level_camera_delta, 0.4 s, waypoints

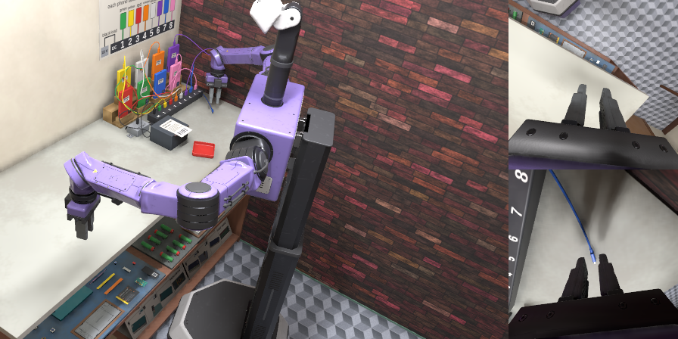R 24 1158 2046, 3 99 -16, 98 1 20, 21. L -279 1015 977, 0 100 0, -18 0 -98, 24. Base. Camera 1215, 11 59 80, 98 -18 0

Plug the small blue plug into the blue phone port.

R499509494505497500504 L500500500 B500500500
